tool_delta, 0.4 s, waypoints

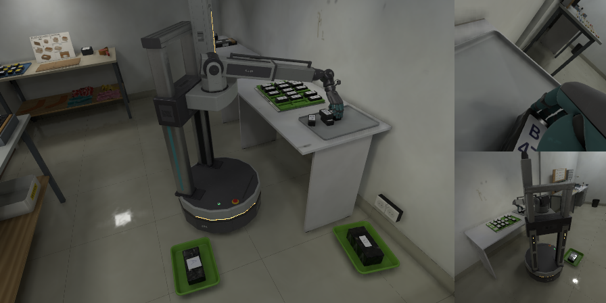R 607 823 1536, 0 100 0, 33 0 -95, 88, tips 15 -3 122, 21 101 120, 4 99 123, -13 98 119, -28 96 101. Base. Camera 1587, -4 57 82, 100 8 0

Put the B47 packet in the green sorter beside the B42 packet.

R500497483500500499484t500512501i500496501m500495500r501496501l500500500
